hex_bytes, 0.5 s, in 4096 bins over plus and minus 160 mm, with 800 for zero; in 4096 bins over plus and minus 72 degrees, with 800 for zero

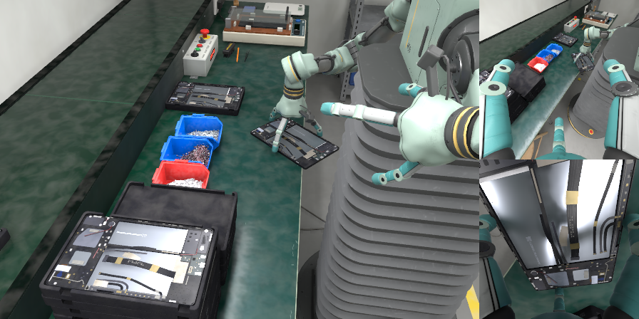R 167 761 1097, -1 100 0, -100 -1 1, 142, tips 0 -99 135, 87 50 135, -84 49 136. L 203 339 515, -39 47 79, 68 -43 59, 142, tips 0 82 147, 71 -41 147, -71 -41 147. Camera 762, 1 62 79, 100 -1 0

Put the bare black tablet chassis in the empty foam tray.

77F7BF79D7FF80390E0007F37A87D288F84D7B37B28367D48008007FF800800800000800800800800800800800800800
